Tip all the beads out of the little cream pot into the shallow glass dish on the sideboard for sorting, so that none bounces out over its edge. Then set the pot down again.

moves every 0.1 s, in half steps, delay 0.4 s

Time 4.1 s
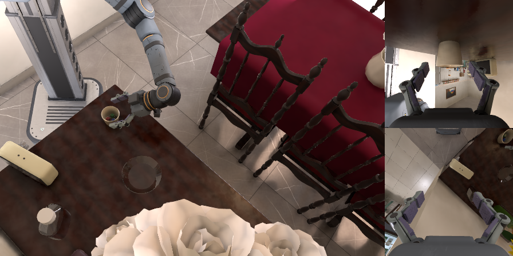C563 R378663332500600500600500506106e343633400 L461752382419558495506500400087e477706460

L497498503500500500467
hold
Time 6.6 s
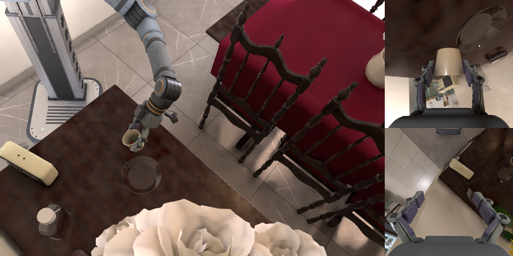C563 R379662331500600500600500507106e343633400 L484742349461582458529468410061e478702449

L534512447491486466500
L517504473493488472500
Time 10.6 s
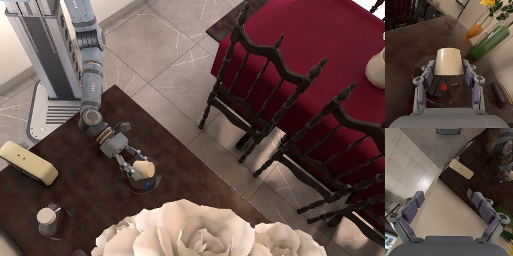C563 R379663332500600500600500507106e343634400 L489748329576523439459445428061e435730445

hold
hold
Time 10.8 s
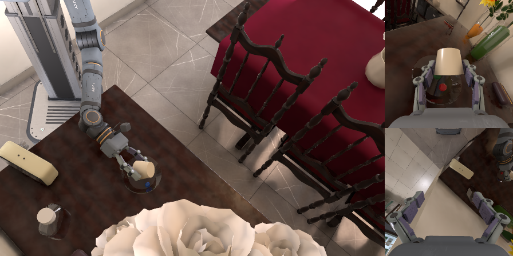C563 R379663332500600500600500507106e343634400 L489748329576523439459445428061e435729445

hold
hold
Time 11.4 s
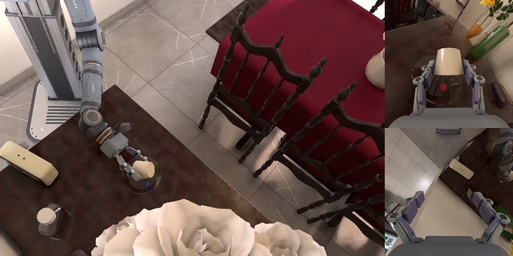C563 R379663332500600500600500506106e343634400 L489748329576523439459445428061e435729445

L501494502502500509500
L504492502502500519500
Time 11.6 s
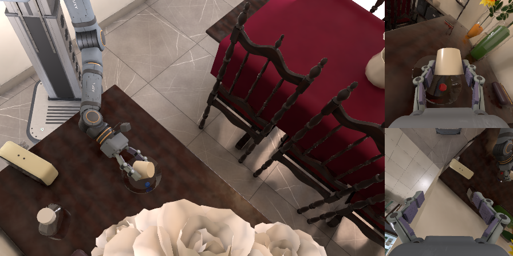C563 R379663332500600500600500506106e343634400 L489748329576523439459445428061e435729445

L510486502502498532500
L511484501504498540500
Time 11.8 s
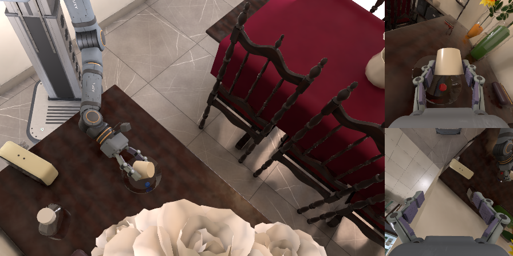C563 R379663332500600500600500506106e343634400 L489748329576523439459445428061e435729445

L513482500505500545500
L513484500505502547500
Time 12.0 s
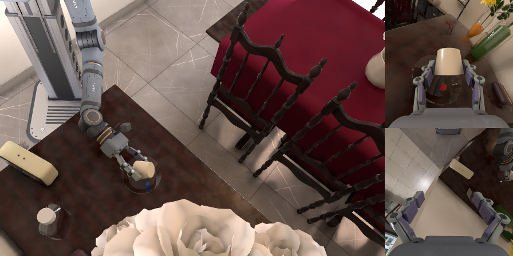C563 R379663332500600500600500506106e343634400 L489748329575525439460444427061e436729445

L511490501505502547500
L511496501505500547500
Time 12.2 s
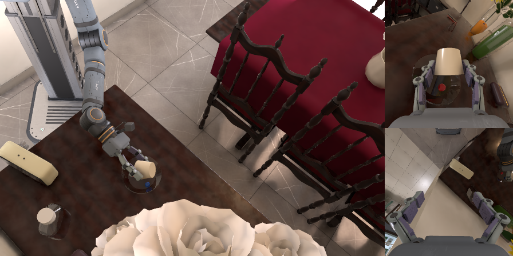C563 R379663332500600500600500506106e343634400 L491747329572536440469440426061e440728445

L510502502506500546500
L511502501505500547500
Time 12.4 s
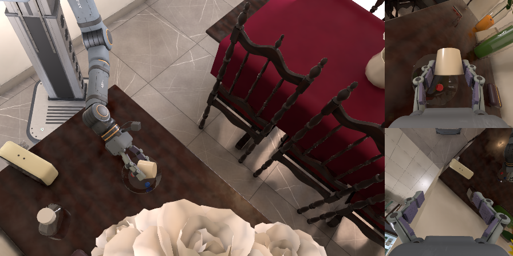C563 R379663332500600500600500507106e343634400 L492746329567544441475438425061e442727444

L511498501505500547500
L510492500504500546500
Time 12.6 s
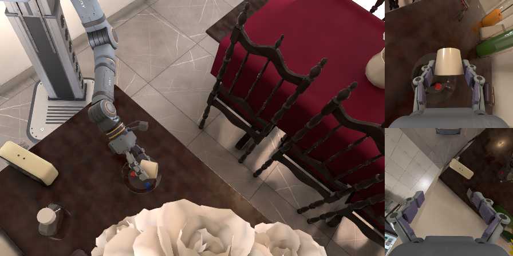C563 R379663332500600500600500507106e343634400 L493746329560554441484436425061e447725443

L508488501504500546500
L508482501504500546500
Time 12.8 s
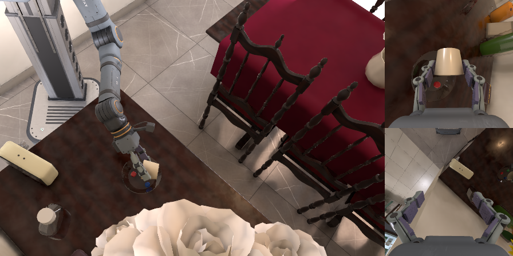C563 R379663332500600500600500506106e343634400 L495746329549566443495436423061e454721442

L507478502505502547500
L507478502506504546500
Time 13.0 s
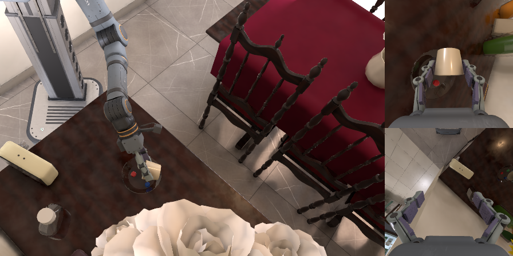C563 R379663331500600500600500506106e343634400 L496746329542571443503437423061e456719441

L506484501506508546500
L504490502505512545500
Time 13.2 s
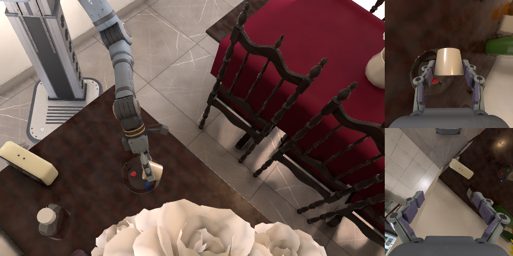C563 R379663331500600500600500507106e343634400 L497745328528578444514439422061e462714439

L493492513507514543500
L478492533507516543500
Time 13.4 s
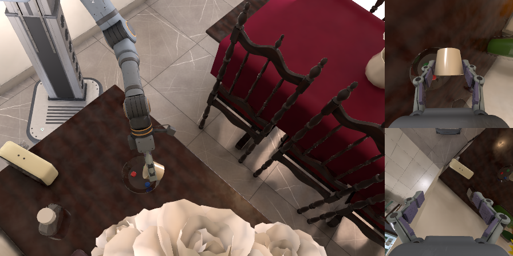C563 R379662331500600500600500506106e343633400 L498744328516582446521443420061e465710437

L456486564508516542500
L440482587509516539500
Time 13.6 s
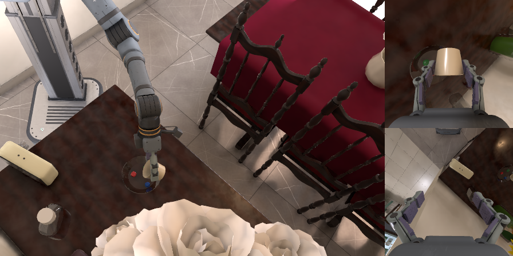C563 R379662332500600500600500507106e343633400 L498743328506585447525447419061e466708435

L426488606509518537500
L420498614510518535500
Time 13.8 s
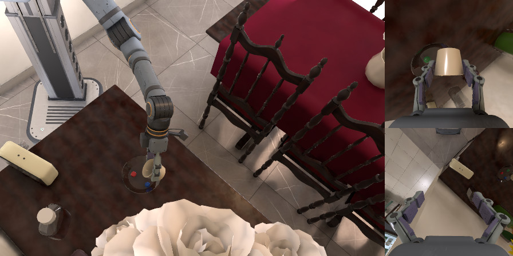C563 R379663331500600500600500506106e343633400 L497743330489586449529454416061e469703433

L418512615512518534500
L418518615512518531500
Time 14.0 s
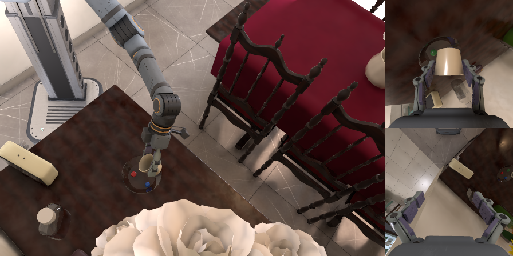C563 R379663331500600500600500507106e343633400 L493742336476584452530460414061e472703438

L417518613512518531500
L417516613514520533500
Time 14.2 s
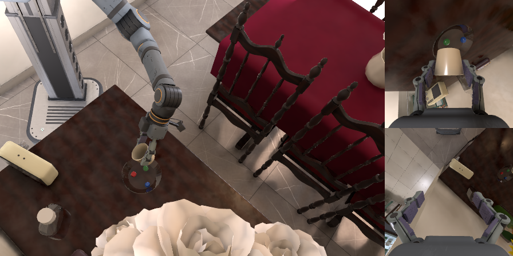C563 R379662332500600500600500506106e343633400 L488741343468583455530464412061e474703442

L417512611516522533500
L422512604518524535500
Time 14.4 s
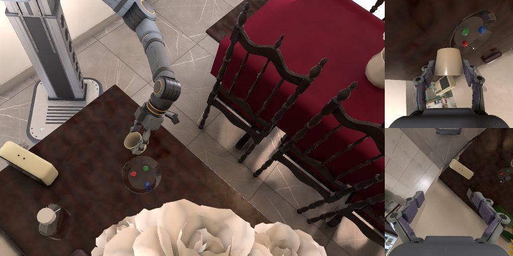C563 R379662332500600500600500506106e343634400 L479743355455580460528471409061e481701456

L434516584520526535500
L449524561520526535500
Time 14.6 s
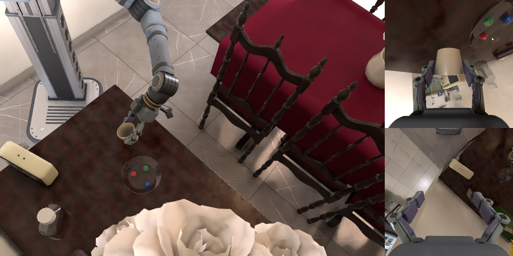C563 R379663332500600500600500506106e343634400 L474744363449578464527475407061e483698461

L469538535518524529500
L481546515516520523500
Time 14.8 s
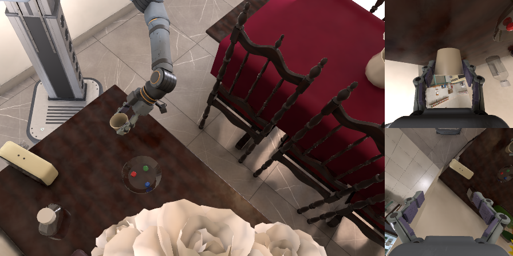C563 R378662332500600500600500506106e343634400 L465746374437573474521484404061e487692469

L488542504511512514500
L490530503
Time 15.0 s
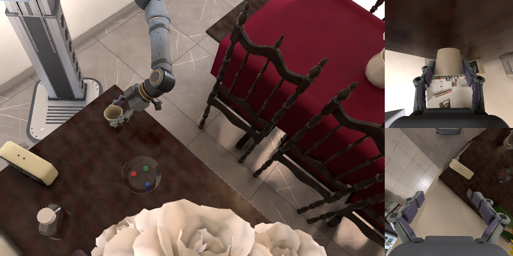C563 R378662332500600500600500506106e343634400 L461747380427566483515491402061e484696468

L491516505
L495506507
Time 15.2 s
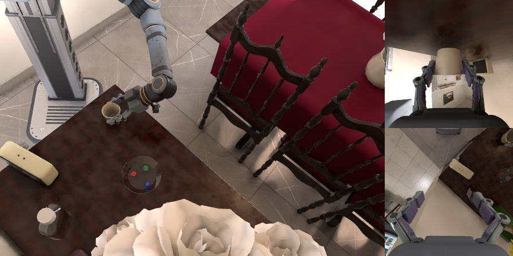C563 R378663332500600500600500506106e343634400 L460750381422562489511496401061e482700466

hold
hold
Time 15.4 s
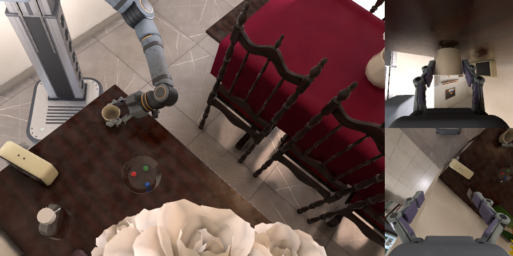C563 R379663331500600500600500507106e343634400 L459754381419558494507500400061e477707461

hold
L498500501500502500523
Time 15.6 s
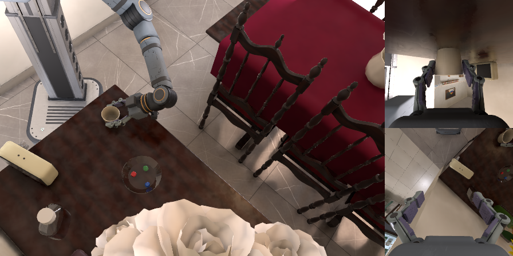C563 R378663332500600500600500506106e343634400 L459755381419559494507500400061e476708460

hold
L497500503500500500500
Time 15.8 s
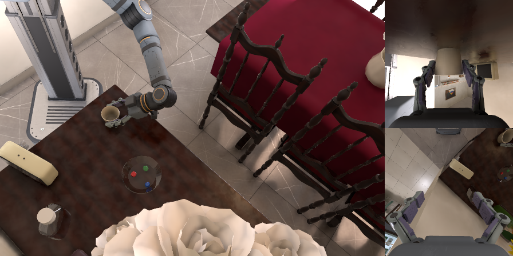C563 R378662332500600500600500506106e343634400 L459755382419559494507500400061e476708460

L497496503
L497496503
hold
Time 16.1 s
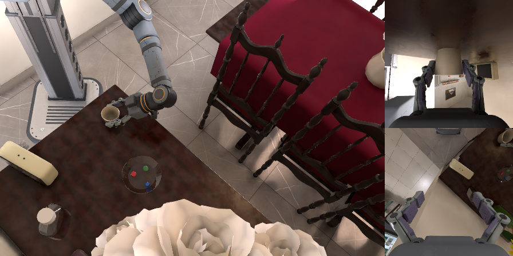C563 R378663332500600500600500506106e343634400 L459755382419559495507500400061e475708460

L498494501500500500522
L507482502
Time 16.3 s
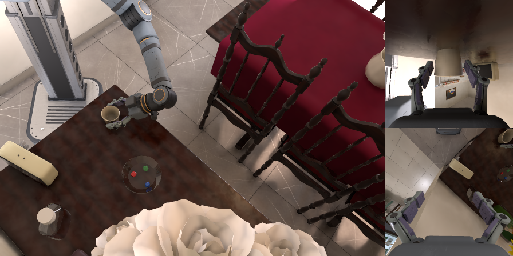C563 R379663332500600500600500506106e343634400 L459756381419559495506500400079e475709460

L518466503
L533444506
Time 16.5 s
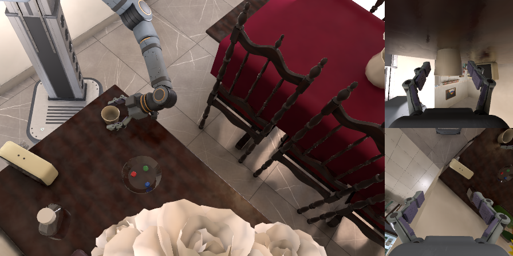C563 R379663332500600500600500507106e343634400 L459756382419559495507500400084e475709460

L548428508
L560422508
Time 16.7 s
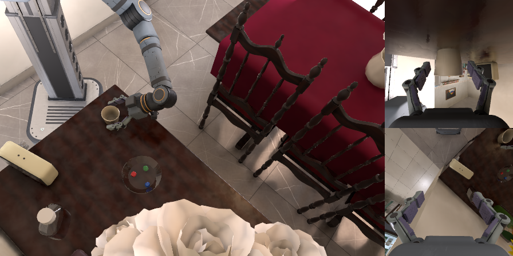C563 R379662332500600500600500507106e343634400 L459756382419559495507500400085e475709460

L568428507
L563446508
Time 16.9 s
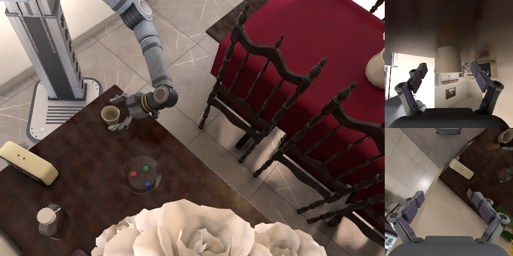C563 R378663332500600500600500507106e343634400 L460754381419558495507500400103e476707460

L552464507
L529482505
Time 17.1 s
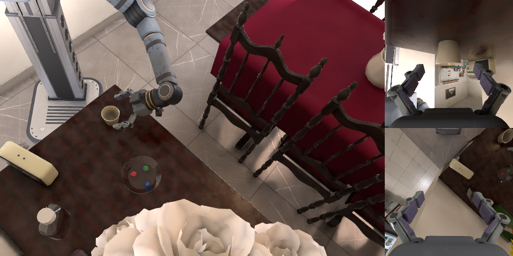C563 R379663332500600500600500507106e343634400 L465746382419559495507500400106e481701460

L511492504
hold
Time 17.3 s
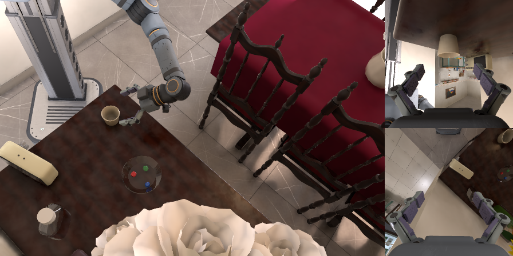C563 R379662332500600500600500507106e343634400 L470741382419559495507500400106e482700459

hold
hold
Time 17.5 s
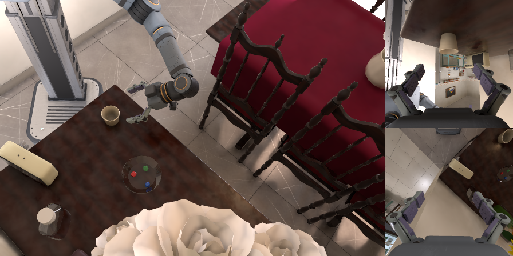C563 R379663332500600500600500506106e343634400 L476738383419559495507500400106e483697458

hold
hold
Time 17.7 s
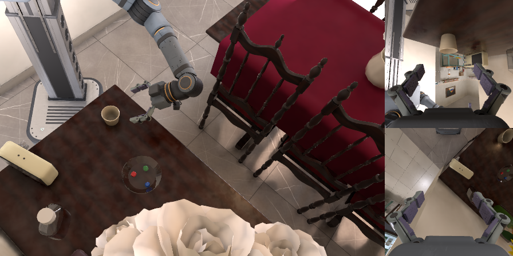C563 R379663331500600500600500506106e343634400 L478737383419558495507500400106e483697456

hold
hold
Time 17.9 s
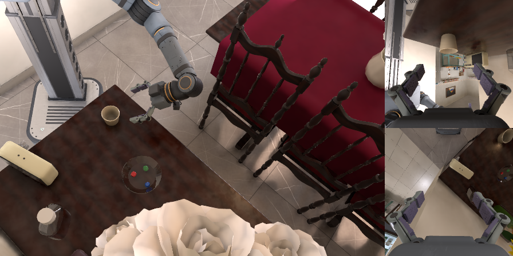C563 R379663332500600500600500506106e343634400 L477737383419558495507500400106e483697457

hold
hold
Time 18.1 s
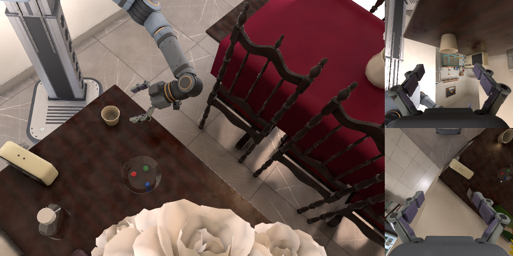C563 R379662332500600500600500506106e343634400 L477737383419558495507500400106e483697456

hold
hold
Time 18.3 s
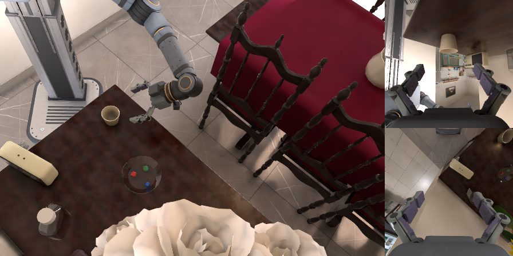C563 R379663332500600500600500506106e343634400 L478737383419558495507500400106e483697456

hold
hold
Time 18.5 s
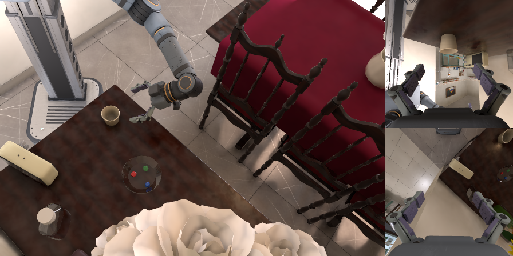C563 R379663332500600500600500506106e343634400 L477737383419558495507500400106e483697456

done
